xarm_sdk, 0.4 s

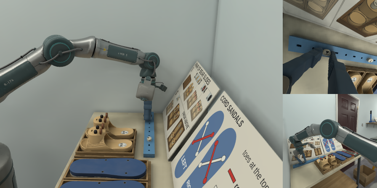R 717 -157 32, -13 -17 -98, -57 -79 21, 22. Base. Camera 111 -1013 517, 52 78 -34, 83 -56 0
arm.set_servo_cartesian([716.6, -156.8, 32.2, 167.7, 0.4, -35.8])
arm.set_gripper_position(212)
base.move(0.0, 0.0, 0.0)

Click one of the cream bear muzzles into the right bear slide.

arm.set_servo_cartesian([710.8, -156.5, 74.6, 167.6, 0.5, -35.9])
arm.set_gripper_position(166)
base.move(-0.2, 0.0, 0.0)
